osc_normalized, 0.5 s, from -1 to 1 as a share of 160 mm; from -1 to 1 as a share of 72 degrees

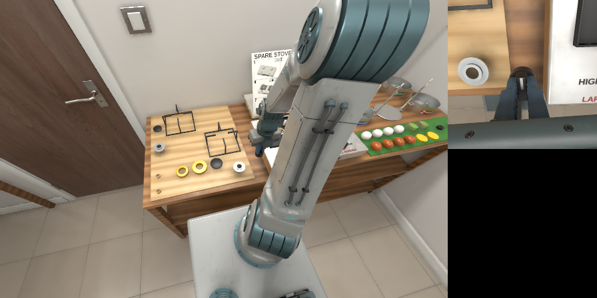R 371 -114 126, -1 1 -100, 3 -100 -1, 11. Base. Head -14 54. Camera -6 133 727, 57 -14 -81, -24 -97 0

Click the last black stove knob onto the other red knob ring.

[-0.120, -0.698, 0.127, -0.004, 0.002, -0.028, 1.00, 0.000, 0.000, 0.000, 0.000, 0.000]
